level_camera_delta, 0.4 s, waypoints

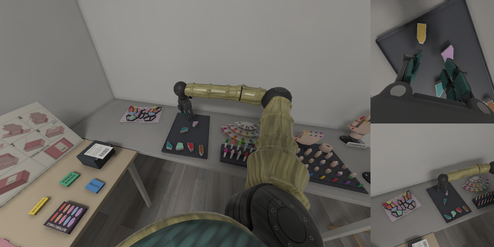R 21 519 731, 20 97 16, 59 1 -81, 54. Base. Head -39 39. Camera 1389, 0 62 78, 100 0 0

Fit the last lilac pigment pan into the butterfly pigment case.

R559514483502552494500 B500500500 E500500
